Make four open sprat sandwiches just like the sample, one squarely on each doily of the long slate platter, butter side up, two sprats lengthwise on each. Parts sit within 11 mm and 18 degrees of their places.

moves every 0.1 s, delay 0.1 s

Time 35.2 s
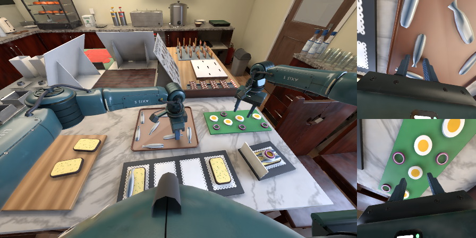C545 R580604365500600500425500566054e607535297 L496615338500600500478500598035e429547307

hold
hold
hold
L500500500500500500494
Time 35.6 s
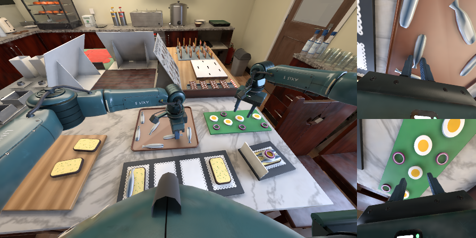C545 R580604365500600500425500566054e607535297 L497615338500600500478500598020e429548307

hold
L500498500
L500490500
L499481499500499500500
L495474493500493500500
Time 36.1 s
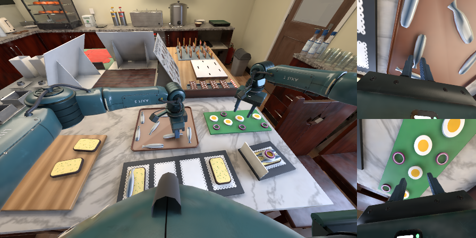C545 R580604365500600500425500566054e607535297 L497613338500600500478500598019e429547307

L490473485500486501500
L483482473500476501500
L477492464499467500500
L472499457499460500500
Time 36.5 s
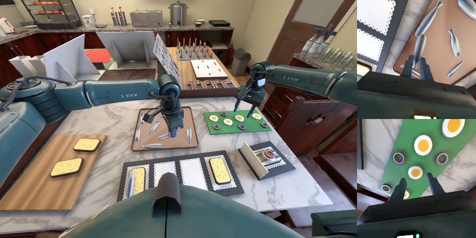C545 R579604365500600500425500566054e607535297 L491604330500600501453499588019e422541306

L470500454499457500500
L469501452498455500500e464500483
L470501452498456500500e466498482
L472501455498459500500
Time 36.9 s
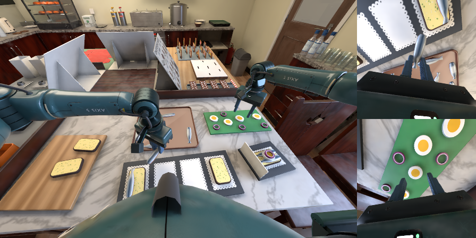C545 R580604365500600500425500566054e607536297 L479603310501600501410500543019e406542300

L475501460499463501500
L480501470499471501500
L486501478499479500500
L492501488499488500500
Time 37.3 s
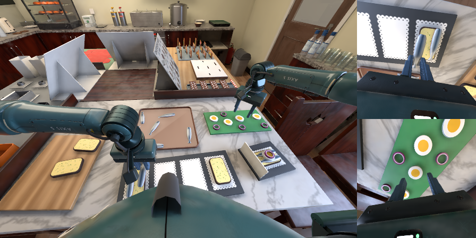C545 R580604365500600500425500566054e607536297 L468603294500600500400500492019e393542291

L496500494499494500500
L499500497
L500500499500499500500
hold
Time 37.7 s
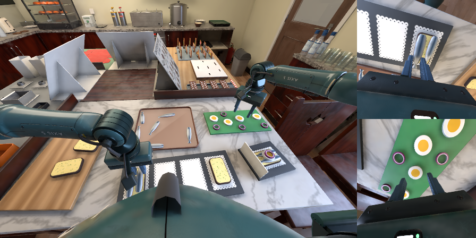C545 R580604365500600500425500566054e607536297 L467604292500600500401500487019e392543290

L500500500
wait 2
R499509497 L499509500500501500500
R499517495 L499518500500502500500
R499518496e500503499 L500518500
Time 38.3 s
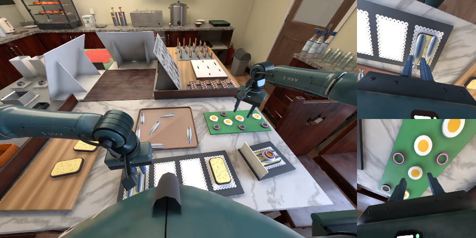C545 R579606365500600500425500566054e607536297 L467605292500600500401500487019e392543290

R499514498 L500514501500501500500
R499508500 L500509500
R500505500500500500484 L500504500500500500510
L500501500500500500504
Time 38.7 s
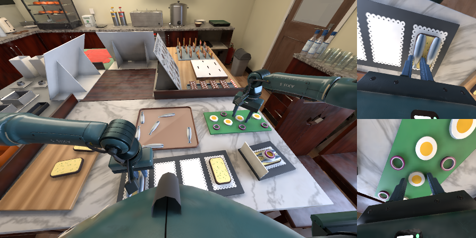C545 R579611364500600500425500566054e607537297 L467611292500600500401500488019e392547290

hold
hold
R500498500500500500496 L500498500
R501490500 L500490500
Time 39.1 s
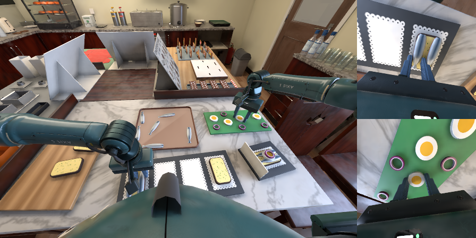C545 R579612364500600500425500566041e607538297 L467611292500600500401500488023e392547290

R499481499 L499482500500501500500
R492474495 L493479501501504500500
R483473489 L484481501501509500540
R469481479 L472488503500517500540e474487476
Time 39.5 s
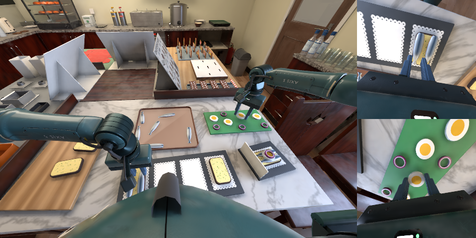C545 R578605363500600500425500566040e608535296 L466605293500600500400500491023e391544289

R457491472500500500500 L462496504500523501540e469489467
R449497466 L455500505500527501539
R445499463 L452501505500530500500
R444500463e488495510 L451501505501531500500
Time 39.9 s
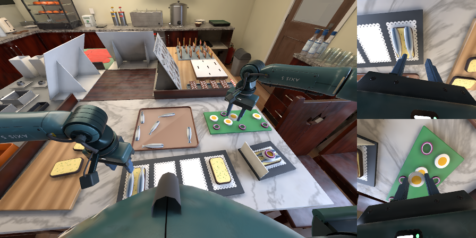C545 R561600352500600500425500566040e608531296 L451602294500600500402500522053e378539275

R443500463e482493514 L451500505501531501500
R443500462e476493517 L450500506501531501500
R444500462 L451501506500531501500
R444500462 L450502506501531501500
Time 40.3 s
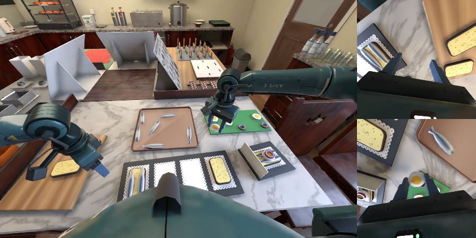C545 R537600336501600500425500566040e600529302 L430602296500600500422500562074e368538254

R444500463 L451504506501530501500
R444500462500500501500 L454505505500528501500
R444500463 L460504504500525501500
R444500463e448499515 L470502503500520501500
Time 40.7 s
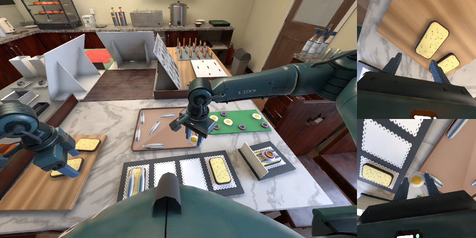C545 R512600320501600500425500566040e584529310 L409604299500600500456500590074e365539238

R444500462499500501500e443498511 L478501503501514500500
R445500463 L487501502501508500500
R445500463 L493500501500504500500
R448499465
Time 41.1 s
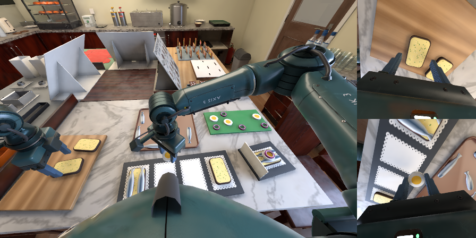C545 R488600304500600500425500566040e560529315 L399605299501600500476500597074e364538233

R454499469 L500500500500501501500
R465500477 L500500500
R476500484
R486500491
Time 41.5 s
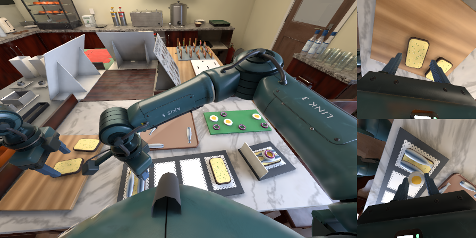C545 R469600291501600500425500566040e538530313 L398605300500600500478500598074e364538233

R493500495
R497500498
hold
hold
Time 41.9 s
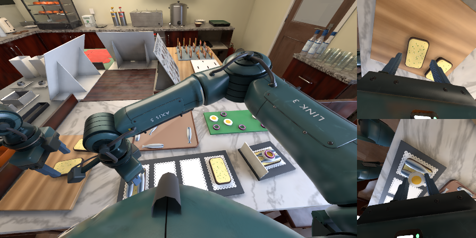C545 R465600289500600500425500566040e533530312 L398605300500600500478500598074e364538233

hold
hold
R500509500 L500509499
R499517501 L500517499
R499518501 L500518499
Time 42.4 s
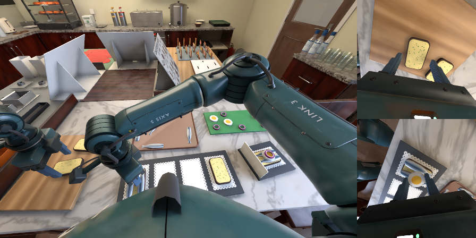C545 R464603289500600500425500566040e533531312 L398607299500600500478500598074e364539233

R500514501 L500514500
R500509499 L500509500
R500504499500500500510 L500504500500500500474
R500501500
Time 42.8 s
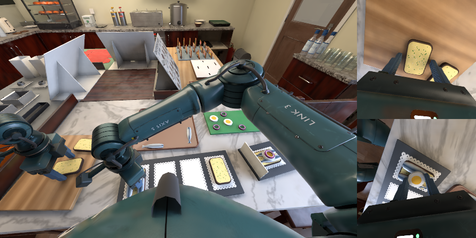C545 R464608289500600500425500566040e532535312 L398612299500600500478500598074e364539234

hold
L500500500
hold
hold
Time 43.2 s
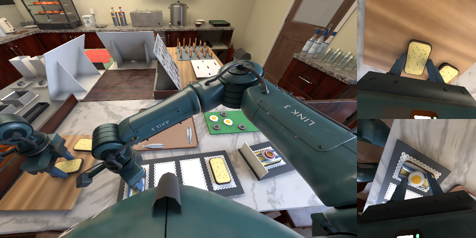C545 R464608289500600500425500566050e532535312 L398612299500600500478500598051e364539234

R500498500 L500499500
R500490500 L500491500
R501483501 L501481500
R508482504 L507475499500497500500
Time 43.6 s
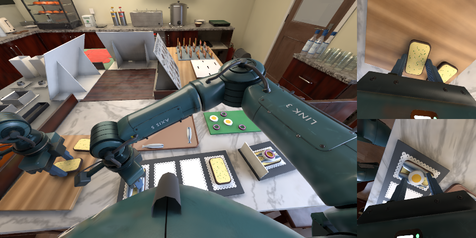C545 R465604289500600500425500566050e533533312 L398608299500600500478500598050e364539234

R518486508500500500495 L515476498500493500500
R532492515 L527484497500487500500
R544497520 L538495496499482499500
R552500524 L545500496499479499500
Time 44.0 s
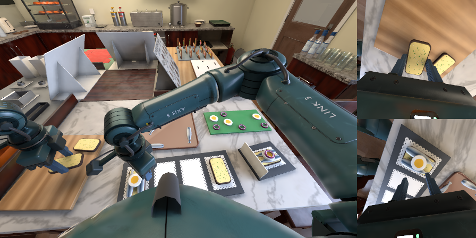C545 R474600294500600500425500566045e541530314 L407602298500600500465500594050e365538235

R555501526 L548500496499477500500
R556500526e561495496 L548500495500477500500e507497540
R556500526e558493490 L548500495500477499500
R557500527 L549500495500476499500
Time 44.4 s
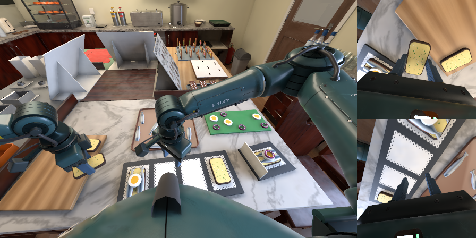C545 R498600304499600500425499566045e567528315 L427602297499600500436499577050e367539250

R556500526 L549500495499476499500
R557500526 L549500496499476499500e525499550
R558500527 L549500496499476499500
R558493527 L549500495500475500500
